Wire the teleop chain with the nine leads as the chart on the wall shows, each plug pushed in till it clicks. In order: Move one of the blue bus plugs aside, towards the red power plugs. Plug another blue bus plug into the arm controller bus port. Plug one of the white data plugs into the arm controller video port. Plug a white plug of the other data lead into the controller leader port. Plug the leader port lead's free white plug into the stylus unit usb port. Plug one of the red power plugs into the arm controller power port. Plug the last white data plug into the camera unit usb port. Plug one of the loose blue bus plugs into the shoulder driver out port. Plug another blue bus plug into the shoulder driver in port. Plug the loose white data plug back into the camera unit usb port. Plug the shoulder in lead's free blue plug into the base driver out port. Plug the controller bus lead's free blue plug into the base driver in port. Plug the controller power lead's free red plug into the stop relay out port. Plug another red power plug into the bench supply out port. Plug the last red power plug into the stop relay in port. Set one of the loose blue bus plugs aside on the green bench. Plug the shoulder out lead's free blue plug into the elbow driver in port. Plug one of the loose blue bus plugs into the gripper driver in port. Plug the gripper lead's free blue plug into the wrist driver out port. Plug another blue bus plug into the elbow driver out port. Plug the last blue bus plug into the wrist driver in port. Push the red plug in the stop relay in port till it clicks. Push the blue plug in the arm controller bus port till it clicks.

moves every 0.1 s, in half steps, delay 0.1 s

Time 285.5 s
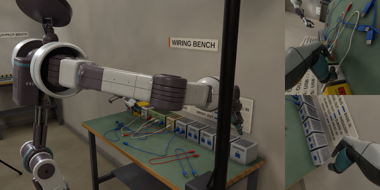C516 R619635564537592487532500595014t522534653i523582655m509554593e518557464 L488667729557575533447503585015t524466633i526417635m509446593e357554728

Re506476506
Re503474505
Re504476507
Re504476507
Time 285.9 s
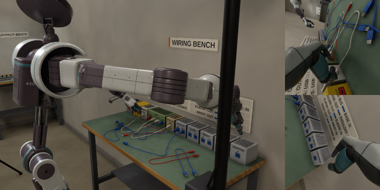C516 R619634564537592487531500595014t522534653i523582655m509554593e519552465 L488667729557575533447503585015t524466633i526417635m509446593e357554728

Re504478507
hold
hold
hold
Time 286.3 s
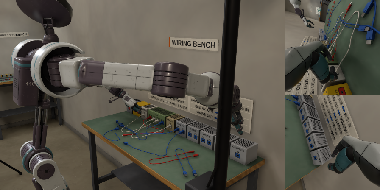C516 R619634564537592487532500595014t522534653i523582655m509554593e520548466 L488667729557575533447503585015t524466633i526417635m509446593e357554728

hold
hold
R483502514500494500500 L490490517498498501500
R464504532499488498500 L478478535498494504500
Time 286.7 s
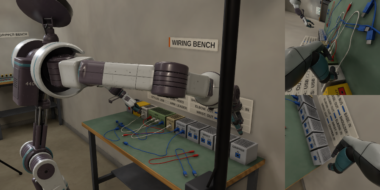C516 R619635564537592487531500595014t522534653i523582655m509554593e520548466 L488667729557575533447503585015t524466633i526417635m509446593e357555728

R439506553499480496500e499498498 L464462558497490507500
R423508569499472496500e501498502 L454454572494488509500
R408510582499466496500e502498506 L444444589492486510500e463448499
R399514590499462496500e505502511 L439442599492484513500e450462498
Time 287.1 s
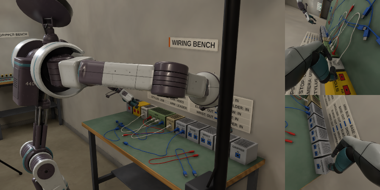C516 R606636576541591493516500599014t522534653i523582655m509554593e520548466 L479659742552578534441503581015t524466633i526417635m509446593e353546728

R394512596501462494500e508502516 L436440606492484513500e446474498
R394514596501462494500e513504523 L433446608492484513500e448486499
R394514596501460494500e515504529 L433448608490484514500e450500498
R396510597501460494500e516504535 L434444610490482514500e452510496
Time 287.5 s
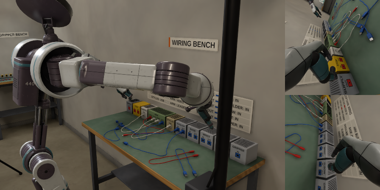C516 R585639595546589505489500599014t522534653i523582655m509554593e521549469 L465648763541584535433503574015t524466633i526417635m509446593e342541728

R395512595502462496500e519504543 L434452610490482514500e462522497
R394516593502462496500e523506548 L433462608492484513500e474522498
R395512595504460495500e523506552 L442466597492486510500e490510500
R397512594504460495500e523508559 L453470580494488509500
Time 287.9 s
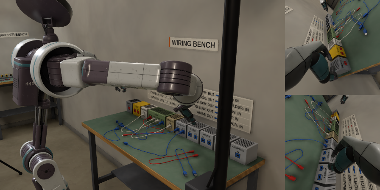C516 R563641614547586519463500593014t522534653i523582655m509554593e525549478 L451638784530590532424502565015t524466633i526417635m509446593e334545727

R397514594504460495500e523510566 L469480555496490508500
R397514594505460497500e522512572 L481484537
R397516594505462497500e521516578 L491494518499496503500
R397518594505462497500e519522581
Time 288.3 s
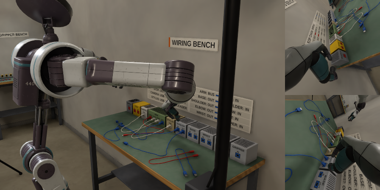C516 R541643634542584533438500579014t522534653i523582655m509554593e530551491 L444634795525592531421501561015t524466633i526417635m509446593e335544727

R398518596507462496500e517530585
R399520593505460497500e513538588
R399520593505460497500e509548588
R400520594506462498500e503556590 L500498500
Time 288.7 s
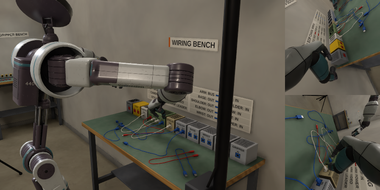C516 R520647653534582547419500559014t522534653i523582655m509554593e533556509 L444635795524592531420500560015t524466633i526417635m509446593e335544727

R399524593506462498500e497562592
R399524593508462497500e492566595
R400524594508462497500e484570598
R400526594507462500500e477572602
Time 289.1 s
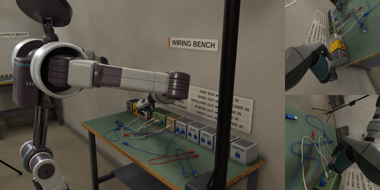C516 R498651673521579558406499535014t522534653i523582655m509554593e533568528 L444634795524592531420500560015t524466633i526417635m509446593e335544727

R401524596507460500500e470570605
R400526594507462500500e463568610
R400526594507462500500e455564612
R403524595507462500500e446558614
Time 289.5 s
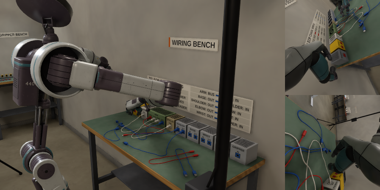C516 R477656692504576565400498509014t522534653i523582655m509554593e527582550 L444634795524592531420500560015t524466633i526417635m509446593e335544727

R404522594507462500500e439554616
R406522590507464500500e432546614
R417520578504470499500e434536603
R434516567504476499500e439524585
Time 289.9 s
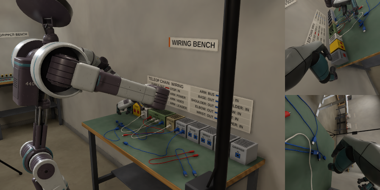C516 R456661711486572567402498482014t522534653i523582655m509554593e514594573 L444635795524592531420500560015t524466633i526417635m509446593e335544727

R452512550504482499500e452516564
R465510534503488501500
R482504517502494499500
R494502506
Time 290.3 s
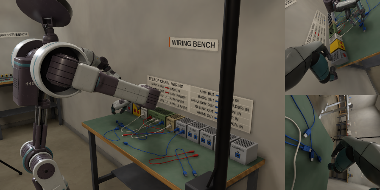C516 R446663720477571567405498470014t522534653i523582655m509554593e503598587 L444634795524592531420500560015t524466633i526417635m509446593e335544727

R500498500
hold
R500502500
R496518501500506500500
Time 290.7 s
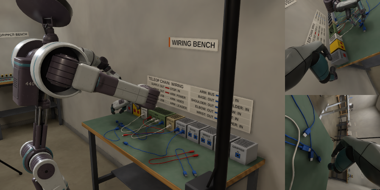C516 R446663720478571567405499470014t522534653i523582655m509554593e502598588 L444634795524592531420500560015t524466633i526417635m509446593e335544727

R491538501498510501500
R490550500498512501500e492524491
R493546500500510500500e491522494
R494540499e491520494
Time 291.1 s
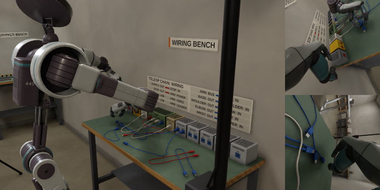C516 R444671721482571568403498476014t522534653i523582655m509554593e501602588 L444634795524592531420500560015t524466633i526417635m509446593e335544727

R496532498e491518497
R499518498500502500500e494510499
R500506500e499502498
Re500498500
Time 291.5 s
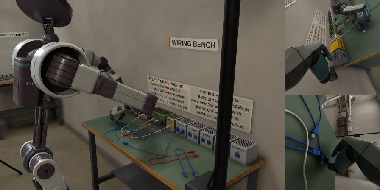C516 R444676721483571568403498478014t522534653i523582655m509554593e499605587 L444634795524592531420500560015t524466633i526417635m509446593e335544727

R500502500
Rt500501500i500499500
R503508501503498501500t500502500i500498500
R503516501t500505499i500495499m500500498
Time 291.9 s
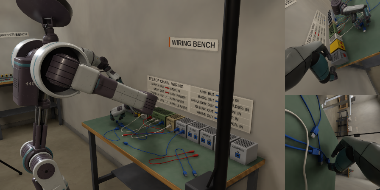C516 R444676721483571568402498478014t522534653i523582655m509554593e499605587 L444634795524592531420500560015t524466633i526417635m509446593e335544727

R502520499500498500500t500502500i500498500m500500501
R501514502t499502500i500497500m500499500
R500514500t500498501i500501501m500500501
R499514498t500499500i500501500
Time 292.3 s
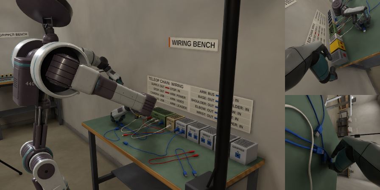C516 R444679721482571569403498477009t522537653i523579655m509554593e498607587 L444634795524592531420500560015t524466633i526417635m509446593e335544727

R499510498t500499500
hold
R500504500
hold
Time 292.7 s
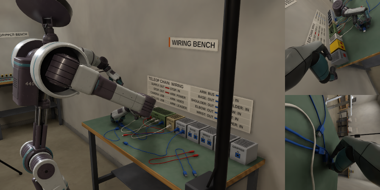C516 R444681721482570569403498477010t521536653i523579655m509554593e497608587 L444634795524592531420500560015t524466633i526417635m509446593e335544727

Ri500501500
hold
Rt500500501i500502501
Ri500501500
Rt501505499i501496499m500500499
R498502501t501511497i501490497m500499496
R500500500t502515496i502486497
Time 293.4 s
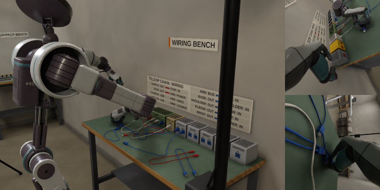C516 R444681721482570569403498477008t521538653i523579654m509554592e497608587 L444634795524592531420500560015t524466633i526417635m509446593e335544727

Rm500500496
Rm500500496
R500500500t500505499i501494498m500500496
Rt500501500i500497499m500500496
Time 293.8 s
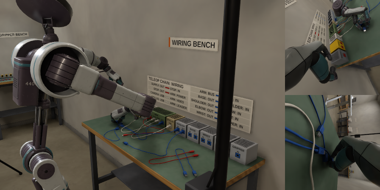C516 R444681721482571569403498477001t522543652i524575654m509554587e497608587 L444634795524592531420500560015t524466633i526417635m509446593e335544727

Rm500500496
Rm500500496
R500494500t500504499
R500490500m500501498
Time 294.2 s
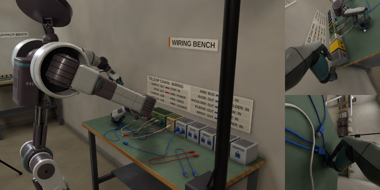C516 R444680721482571568403498477002t522542653i524575654m509554582e497608587 L444634795524592531420500560015t524466633i526417635m509446593e335544727

R500482500
R500478500
R500474500
R500474500
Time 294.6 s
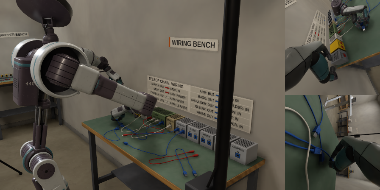C516 R444676721482571569403498477002t521542652i524575654m509555580e498607587 L444634795524592531420500560015t524466633i526417635m509446593e335544727

R500478500
R500482500
Re504490502
hold
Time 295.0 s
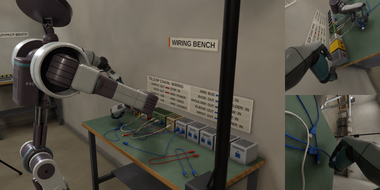C516 R444672720482571568403498477002t521542652i524575654m509555580e500605587 L444634795524592531420500560015t524466633i526417635m509446593e335544727

hold
R498502501
hold
R503498501
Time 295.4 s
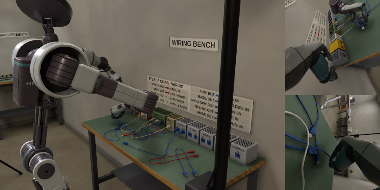C516 R444672721482571568403498477002t521542652i524575654m509555580e500604587 L444634795524592531420500560015t524466633i526417635m509446593e335544727

R514492493500508500500
R528486488500516500500
R539484486502524499500
R543484485501528497500e542472462
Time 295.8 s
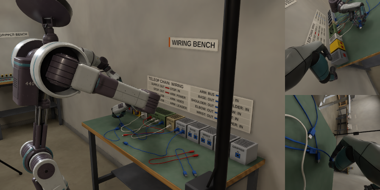C516 R448670720487571569401498484002t521542652i524575654m509555580e503603584 L444634795524592531420500560015t524466633i526417635m509446593e335544727

R546486483497528492500t501505499i500496499m500501499e544450472
R549488484494522485500e541432489
R548490485492512481500t502506499i501494499e532426500
R544494487493508478500t501507498i501493498e524430508
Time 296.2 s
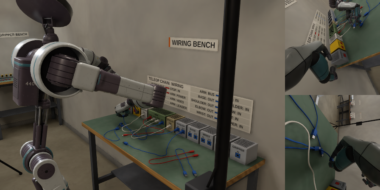C516 R459668716505572569400506501002t522543652i524575654m509556580e511593579 L444634795524592531420500560015t524466633i526417635m509446593e335544727

R546496486495516479500t501508498i501491498m500500499e523426506
R549496484499524484500t501509497i502490497e525416505
R550494481504528488500t501510497i502489497e524412503
R550494481505526489500e518418502
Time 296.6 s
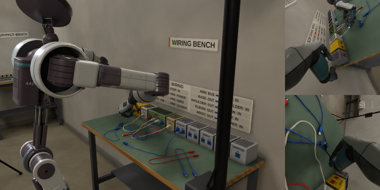C516 R469667713523572565403518514002t522543652i524575654m509556579e516578580 L444634795524592531420500560015t524466633i526417635m509446593e335544727

R546494479507524493500t501511497i502488496
R548494477508524497500
R550500466509522499500t501509497i501490497
R560500457511522498500t501508498i501491498
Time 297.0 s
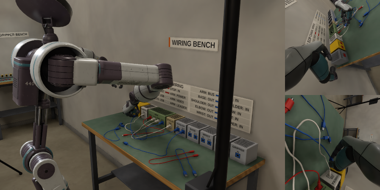C516 R479666709537568563407521531001t522543652i525574654m509556579e520568577 L444635795524592531420500560015t524466633i526417635m509446593e335544727

R571496445512522499500t501510497i501490497
R572496432511520502500t500508498i501491497
R572498420509518503500t501509498i502489497
R569500412508516504500t501511497i502488496
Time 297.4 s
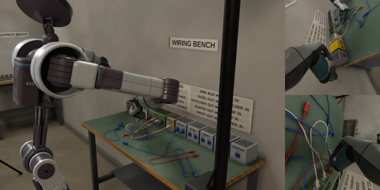C516 R494665697546564562413518546002t522543652i524574654m509556579e525581556 L444634795524592531420500560015t524466633i526417635m509446593e335544727

R567502406507516507500
R566500405507516507500t501512497i502487496
R566502405507516507500t501511497i502488497
R566502405506514508500t501513496i502487496
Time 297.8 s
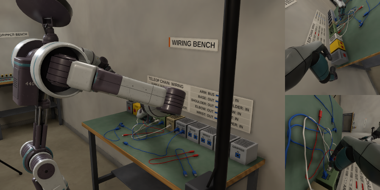C516 R508665678550563560418512556001t522543653i524574655m509556579e528587532 L444634795524592531420500560015t524466633i526417635m509446593e335544727

R566500405506514508500t501512496
R567498406506514508500
R564502406504514509500
R567500406504514509500
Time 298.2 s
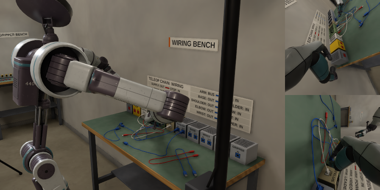C516 R522665659552564557424504564001t522543653i524574655m509556579e528586510 L444634795524592531420500560015t524466633i526417635m509446593e335544727

R568498408502514511500t501511497i502488496
R572496410501514509500t501512496i502487495
R574494413501520509500t501511497i502488496
R575494415500526510500t501512497i502487496
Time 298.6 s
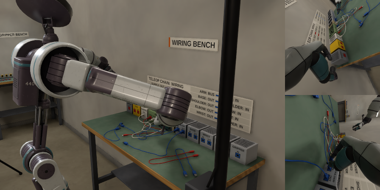C516 R536665640553566553431498572001t522543653i524574655m509556579e527578494 L444634795524592531420500560015t524466633i526417635m509446593e335544727

R578494418497528509500t501510497i502489496
R579490427496526505500t500508498i501490497
R563496450t500504499i501494498
R544500475497504499500i501493498
